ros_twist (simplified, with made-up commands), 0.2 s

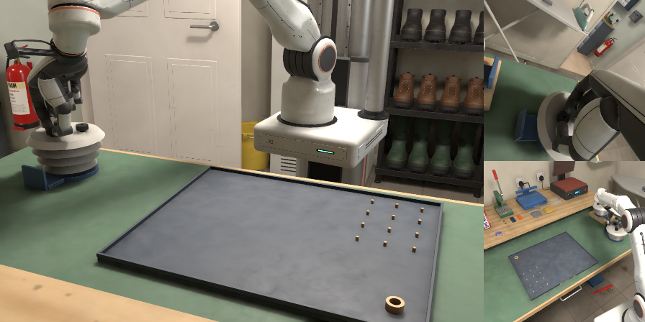R 668 -319 924, -2 1 -100, -35 -94 0, 8, tips 24 45 155, 26 85 157, 9 62 98, -14 58 89, -30 58 80. Base. Camera 1359 528 1263, -81 -46 -36, -50 87 0

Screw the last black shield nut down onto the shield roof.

twist: {linear: {x: 0.000, y: 0.000, z: 0.000}, angular: {x: 0.00, y: 0.00, z: 0.00}}
gripper: {position: 0.009}
thumb: {thumb_x: -0.002, thumb_y: -0.039, thumb_z: 0.010}
index: {index_x: -0.006, index_y: 0.040, index_z: 0.011}
middle: {middle_x: 0.000, middle_y: 0.000, middle_z: 0.000}
ring: {ring_x: 0.000, ring_y: 0.000, ring_z: 0.000}
little: {little_x: 0.000, little_y: 0.000, little_z: 0.000}
cmd_vel: {linear: {x: 0.000, y: 0.000}, angular: {z: 0.00}}
